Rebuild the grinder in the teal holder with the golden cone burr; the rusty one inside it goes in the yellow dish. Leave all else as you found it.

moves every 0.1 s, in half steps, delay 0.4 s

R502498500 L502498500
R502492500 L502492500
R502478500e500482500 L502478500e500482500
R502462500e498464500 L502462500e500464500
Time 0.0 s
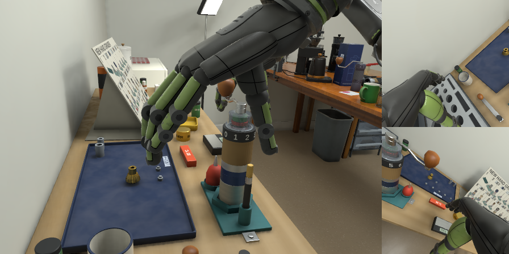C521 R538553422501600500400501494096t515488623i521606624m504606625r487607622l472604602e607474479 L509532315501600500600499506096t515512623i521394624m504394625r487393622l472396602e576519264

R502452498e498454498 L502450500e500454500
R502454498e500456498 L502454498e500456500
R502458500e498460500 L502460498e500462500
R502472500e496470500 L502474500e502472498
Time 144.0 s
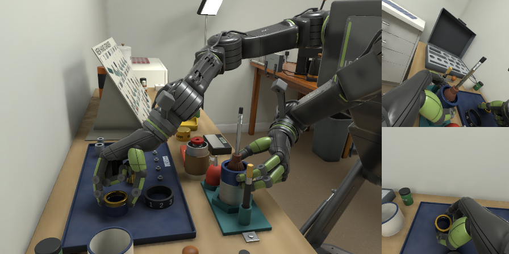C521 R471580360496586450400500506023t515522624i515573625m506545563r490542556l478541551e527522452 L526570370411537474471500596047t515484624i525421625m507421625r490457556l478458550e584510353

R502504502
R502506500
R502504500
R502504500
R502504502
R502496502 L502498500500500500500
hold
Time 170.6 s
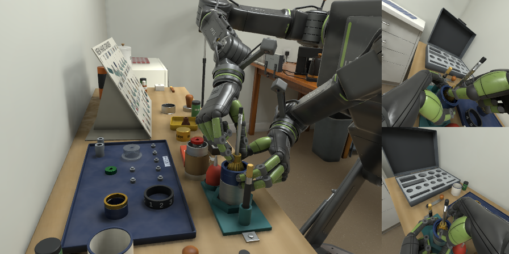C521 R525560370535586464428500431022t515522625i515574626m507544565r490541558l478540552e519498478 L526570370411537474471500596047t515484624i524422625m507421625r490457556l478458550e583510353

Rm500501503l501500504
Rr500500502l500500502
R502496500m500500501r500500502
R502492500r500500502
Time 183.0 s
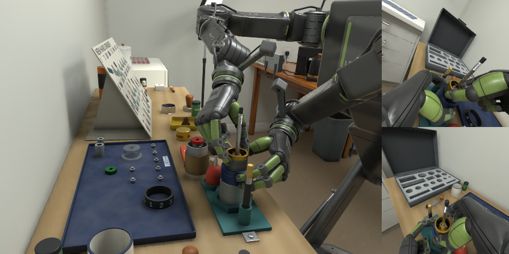C521 R525560369534586463428499431024t514519624i515570625m506545563r490543556l478542551e519503479 L526569370411537474471500596047t515484624i524422625m506422625r490457556l478458550e584510353

R500498500
R500500498
R502504500
R504506500
R502508500 Lt500469492i499516497m500515497
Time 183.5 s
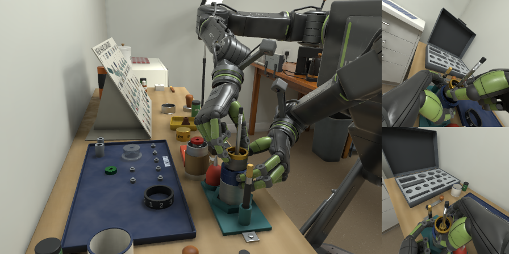C521 R525560369534586463428499431024t514519624i515570625m506545563r490543556l478542551e519503479 L526569370411537474471500596047t515484624i524422625m506422625r490457556l478458550e584510353

R502496500
L502498500
hold
hold
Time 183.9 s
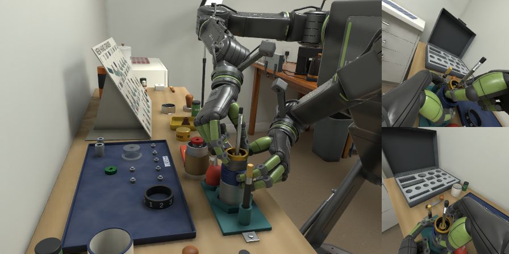C521 R524561369534586463428499431024t515518624i515570625m506545563r490543556l478542551e519504479 L526569370411537474471500596047t515484624i524422625m506421625r490457556l478458550e584510353

hold
hold
hold
R502496502
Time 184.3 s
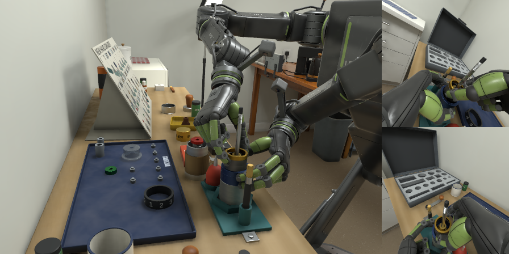C521 R524561369534586463428499431024t515518624i515570625m506545563r490543556l478542551e519504479 L526569370411537474471499596047t515484624i524422625m507421625r490457556l478458550e584510353

R502494502
R504494504
R504498504
R504502502
R502506500
R502506500
R502506500
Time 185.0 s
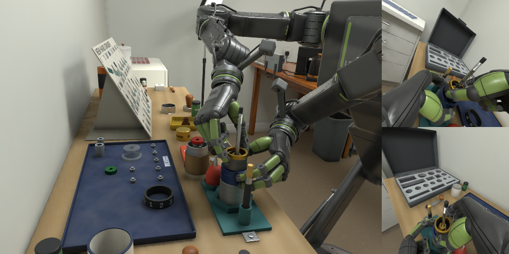C521 R525560370534586463428499431024t515519624i515570625m506545563r490543556l478542551e519504479 L526569370411537474471499596047t515484624i524422625m507421625r490457556l478458550e584510353

R502506500
R504506500 Lt502468492m499516496
hold
hold
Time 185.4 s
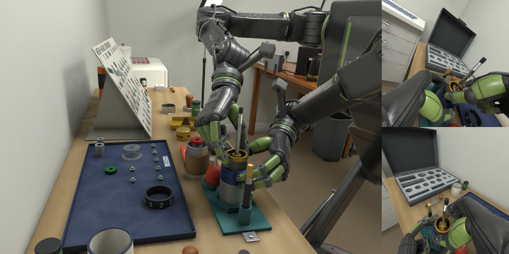C521 R525562370534586463428499431024t515519624i515570625m506545563r490543556l478542551e519505479 L526569370411537474471499596047t515484624i524422625m507421625r490457556l478458550e584510353

R502500500t501511499i501490498
Rt501505499i501496499
Rt500499500i500501500
Rt500497500i500503500
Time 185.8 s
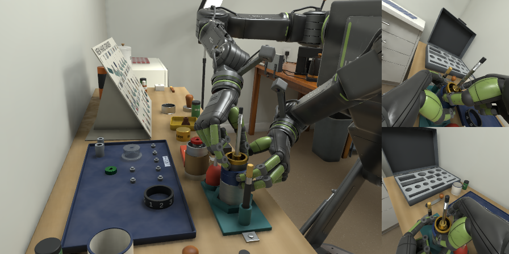C521 R525563370534586463428499431024t515519624i515570625m506545563r490543556l478542551e519506479 L526569370411537474471499596047t515484624i524422625m506421625r490457556l478458550e584510353

Rt500496500i500504500
Rt500489500i500513500m500499504r500498502l500499501
Rt500493500i500511500m500499506r500498506l501498505
Rm500500506r500500505l500499503
Rm500500506r500500503l501499505
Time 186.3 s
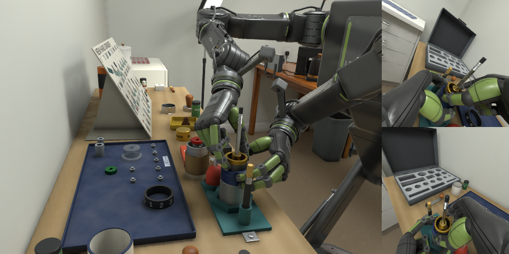C521 R525563370534586463428499431028t515516624i515573625m506545563r490543556l478542551e519506479 L526569370411537474471499596047t515484624i524422625m506421625r490457556l478458550e584510353

Rm500499505r500500502l501499504
Rm500499504r500500502
Rr500500502
Rr500500502l500500501
